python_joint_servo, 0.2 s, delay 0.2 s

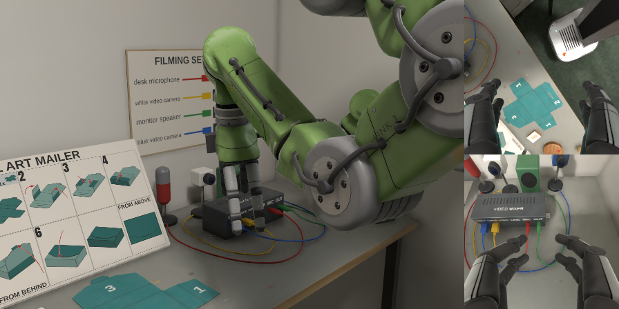R joints 14 -21 66 56 37 -78 87, 611 -263 162, 60 10 -79, 17 -99 0, 44, tips 19 -30 147, 18 30 147, -18 30 147, -18 -30 147. L joints -3 -54 87 87 117 160 91, 360 151 240, 4 -12 -99, -90 43 -9, 126, tips 18 74 147, 18 -74 147, -18 -74 147, -18 74 147. Torso joints 801. Base. Camera -224 557 507, 81 -54 -24, -55 -83 0
right.servo_j([0.236, -0.369, 1.147, 0.982, 0.651, -1.364, 1.519])
right.gripper.move(0.044)
right.move_thumb(0.019, -0.030, 0.147)
right.move_index(0.018, 0.030, 0.147)
right.move_middle(-0.018, 0.030, 0.147)
right.move_ring(-0.018, -0.030, 0.147)
left.servo_j([-0.060, -0.934, 1.511, 1.513, 2.046, 2.787, 1.583])
left.gripper.move(0.126)
left.move_thumb(0.018, 0.074, 0.147)
left.move_index(0.018, -0.074, 0.147)
left.move_middle(-0.018, -0.074, 0.147)
left.move_ring(-0.018, 0.074, 0.147)
torso.move(0.801)
base.move(0.000, 0.000, 0.000)

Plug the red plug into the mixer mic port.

right.servo_j([0.256, -0.393, 1.166, 1.001, 0.673, -1.387, 1.506])
right.move_index(0.018, 0.030, 0.146)
right.move_ring(-0.018, -0.031, 0.147)
left.servo_j([-0.061, -0.935, 1.511, 1.514, 2.046, 2.786, 1.583])
